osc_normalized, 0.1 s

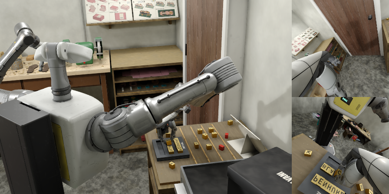R 481 -129 72, 13 -11 -99, -71 68 -17, 7, tips 16 35 134, 18 67 135, 7 48 68, -11 46 60. L 381 558 338, 0 0 -100, -100 0 0, 104, tips 9 10 133, 25 -112 135, 6 -113 135, -11 -113 131. Camera -527 -881 823, 70 60 -39, 64 -77 -5

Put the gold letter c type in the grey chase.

[-0.001, -0.005, -0.021, 0.000, 0.000, 0.000, 1.00, 0.000, 0.000, 0.000, 0.000, 0.000, 0.000, 0.000, 0.000, 0.000, 0.000, 0.000, 0.000, 0.000, 0.000, 0.000, 0.000, 0.000, 0.000, -1.00, 0.000, 0.000, 0.000, 0.000, 0.000, 0.000, 0.000, 0.000, 0.000, 0.000, 0.000, 0.000]
